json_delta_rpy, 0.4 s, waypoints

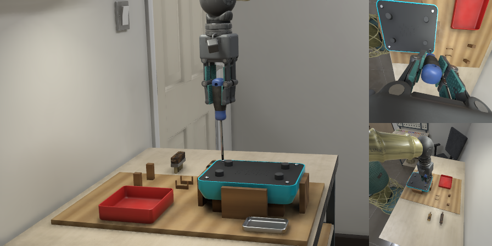R 677 -38 1104, 0 1 -100, 96 -28 0, 31. Base. Camera 395 1362 1339, 25 -95 -20, -97 -25 -4

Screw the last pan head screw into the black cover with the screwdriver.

{"arm": {"position": {"x": -0.4, "y": -0.8, "z": 3.8}, "rotation": {"roll": -0.6, "pitch": 0.0, "yaw": -4.9}, "grip": 0.00}, "base": {"forward": -0.1, "left": 0.2, "turn_left": 0.0}}
